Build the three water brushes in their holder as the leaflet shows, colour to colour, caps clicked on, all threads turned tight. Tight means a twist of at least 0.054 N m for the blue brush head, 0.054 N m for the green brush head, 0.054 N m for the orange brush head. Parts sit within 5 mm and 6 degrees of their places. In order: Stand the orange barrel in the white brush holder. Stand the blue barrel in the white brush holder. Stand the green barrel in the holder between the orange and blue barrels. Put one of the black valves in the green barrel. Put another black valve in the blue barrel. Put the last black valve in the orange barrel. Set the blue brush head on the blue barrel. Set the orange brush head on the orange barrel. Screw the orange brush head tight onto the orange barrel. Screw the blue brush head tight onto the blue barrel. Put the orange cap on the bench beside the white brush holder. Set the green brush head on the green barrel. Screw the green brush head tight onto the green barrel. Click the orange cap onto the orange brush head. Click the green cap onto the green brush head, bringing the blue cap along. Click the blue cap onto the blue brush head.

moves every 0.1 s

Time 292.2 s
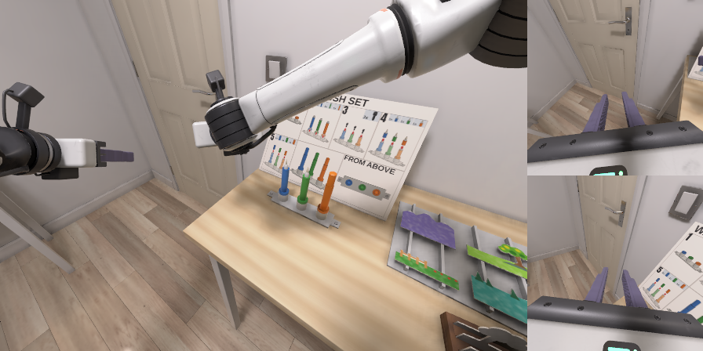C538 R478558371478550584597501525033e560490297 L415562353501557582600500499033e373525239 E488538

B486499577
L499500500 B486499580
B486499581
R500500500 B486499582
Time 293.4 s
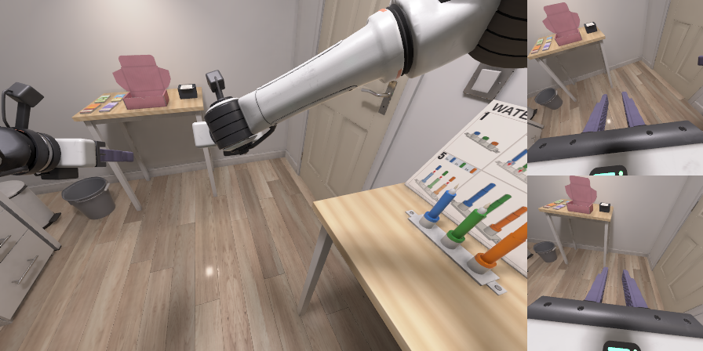C538 R478558371479550584597501524033e557490298 L414562353501557582600500499033e373525235 E488538

R501500500 B492500550
L501500501 B493500543
B494500536
R501500501 B495500528
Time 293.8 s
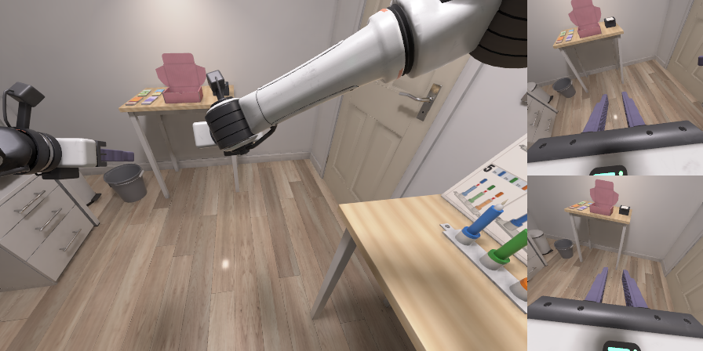C538 R478558371478550584597501525033e558490298 L415562353501557582600500499033e373525237 E488538

B496500520
L501500501 B498500512
R501500500 L502500501
hold
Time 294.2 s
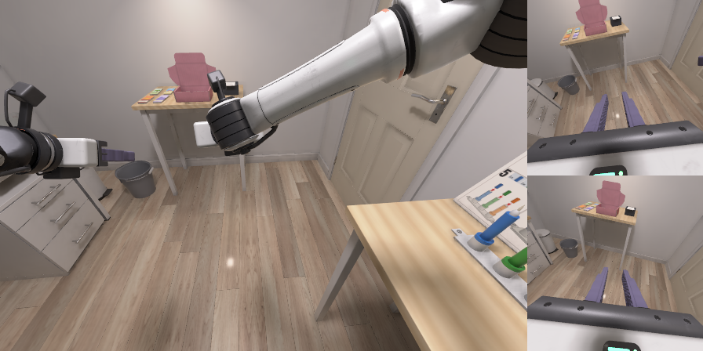C538 R478558371478550584597501525033e558490298 L415562353501557582600500499033e373525235 E488538

hold
hold
hold
B498500500
B492500499
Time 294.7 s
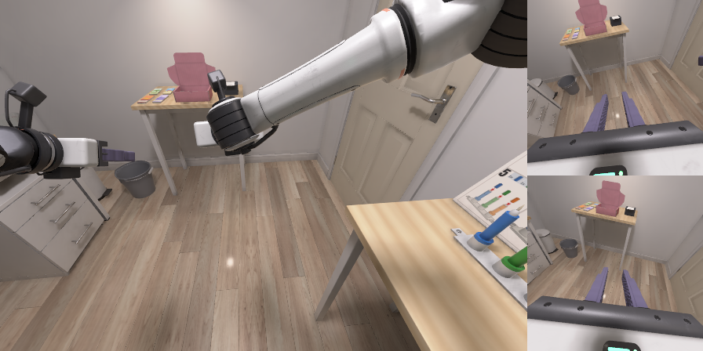C538 R478558371478550584597501525033e558490298 L415562353501557582600500499033e373525235 E488538

B485500499
B478500499
B471500498
B465500497
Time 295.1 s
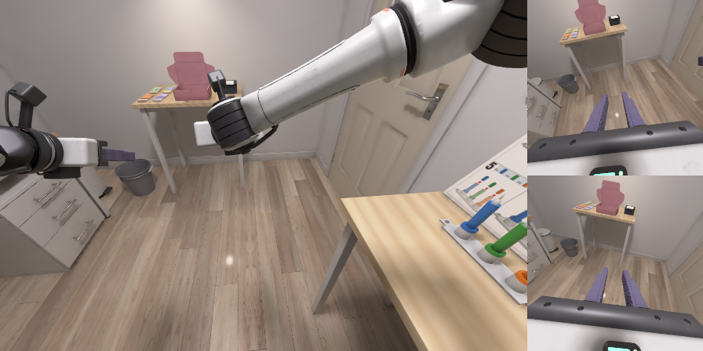C538 R478558371478550584597501525033e558490298 L415562353501557582600500499033e373525235 E488538

B459500497
B453500497
B448500497
B443500496
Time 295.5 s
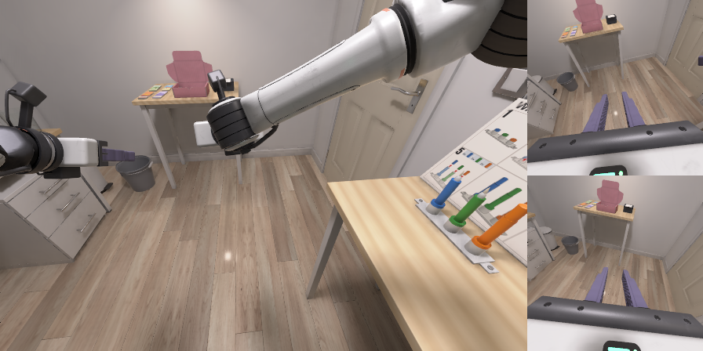C538 R478558371478550584597501525033e558490298 L415562353501557582600500499033e373525235 E488538

B439500495
B436501495
B434501495
B431500495
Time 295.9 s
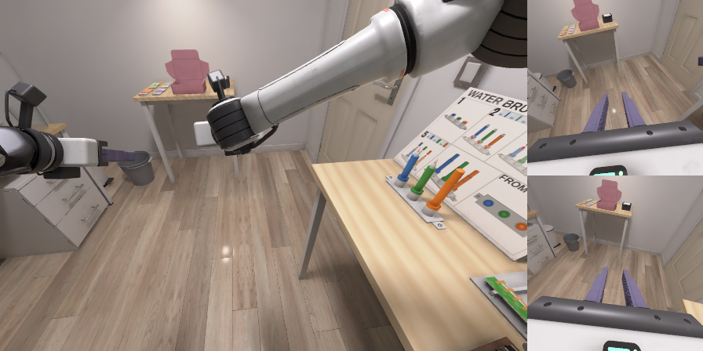C538 R478558371478550584597501525033e559490294 L415562353501557582600500499033e374525232 E488538

B429500495
B428500495
B428500495
B429500495
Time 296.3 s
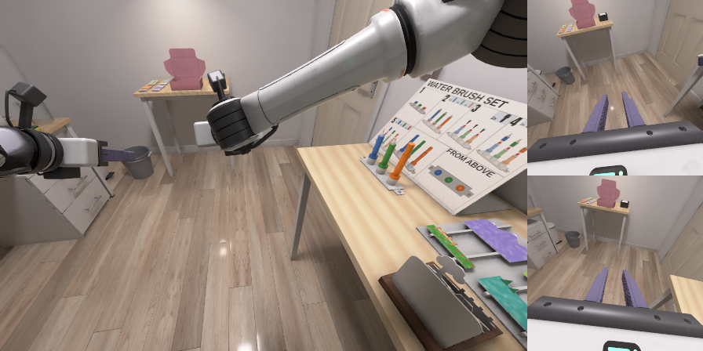C538 R478558371478550584597501525033e559490294 L415562353501557582600500499033e374525232 E488538

B431501495
B433501495
B435500496
B438500496
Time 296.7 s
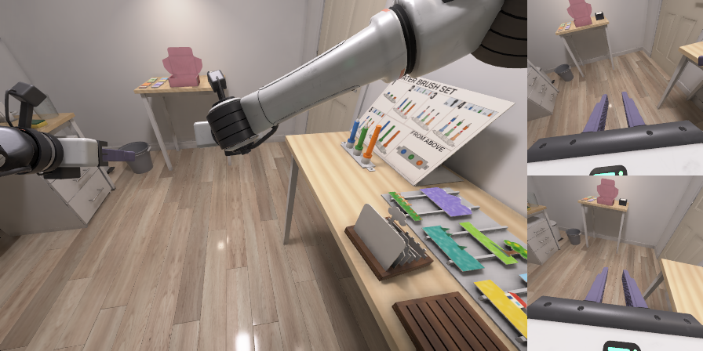C538 R478558371478550584597501525033e558490298 L415562353501557582600500499033e373525236 E488538

B442500496
B446500496
B451500497
B457500497
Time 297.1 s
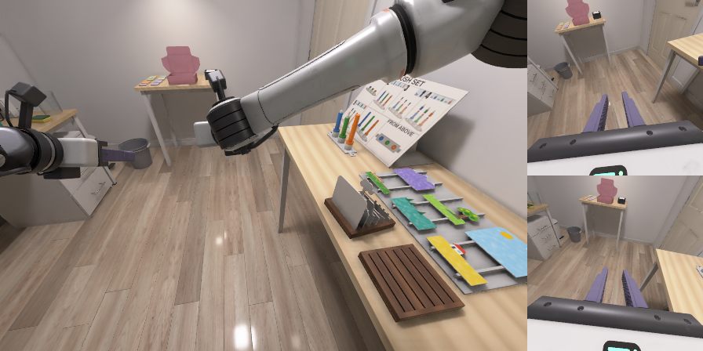C538 R478558371478550584597501525033e558490298 L415562353501557582600500499033e373525236 E488538

B463500497
B469500497
B476500498
B483500499
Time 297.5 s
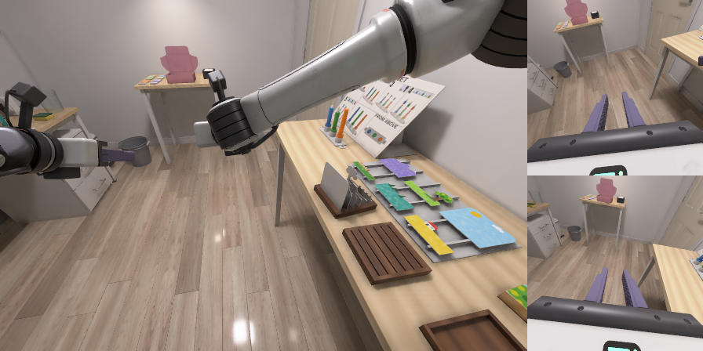C538 R478558371478550584597501525033e558490297 L415562353501557582600500499033e373525235 E488538

B490500500
B496500499
B500500497
B500500492
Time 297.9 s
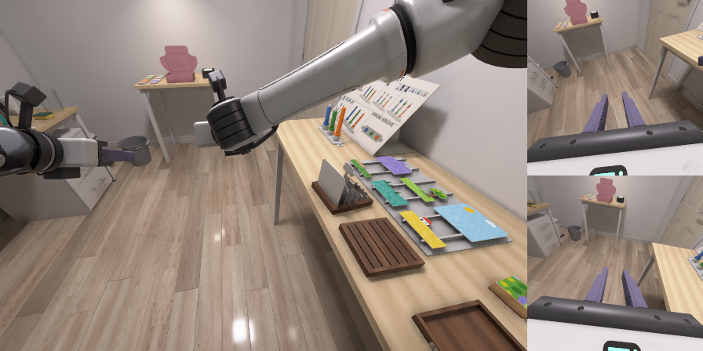C538 R478558371478550584597501525033e558490298 L415562353501557582600500499033e373525236 E488538

B500500486
B500500481
B500500476
R501500501 L501500501 B499500470
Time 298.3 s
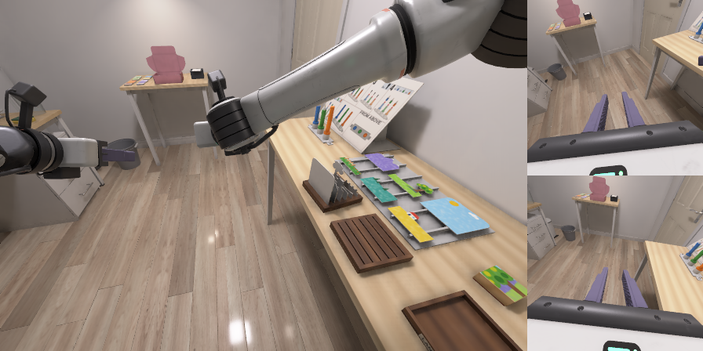C538 R478558371478550584597501525033e559490297 L415562353501557582600500499033e373525237 E488538

B499500465
R501500500 B500500461
B500500456
B500500451
